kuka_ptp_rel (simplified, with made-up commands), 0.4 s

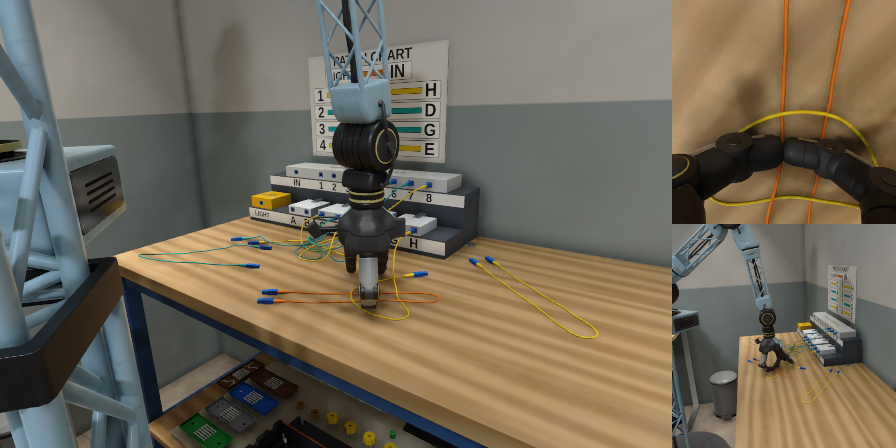R joints 67 47 4 124 -9 9 -41, 295 -458 4, 2 0 -100, 97 -24 2, 0, tips 0 -12 158, 30 122 159, 0 8 161, -30 120 162. Torso joints 596. Base. Camera -366 -271 347, 94 -19 -28, -21 -98 -4

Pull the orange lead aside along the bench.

PTP_REL {A1 1.04, A2 -4.24, A3 1.03, A4 0.95, A5 0.11, A6 3.36, A7 -0.30}
GRIP(0.2)
SET_thumb({thumb_x 0.0, thumb_y 2.3, thumb_z -1.9})
SET_index({index_x 0.0, index_y -8.4, index_z 6.2})
SET_middle({middle_x 0.0, middle_y -3.0, middle_z -2.0})
SET_ring({ring_x 0.0, ring_y -11.3, ring_z 9.1})
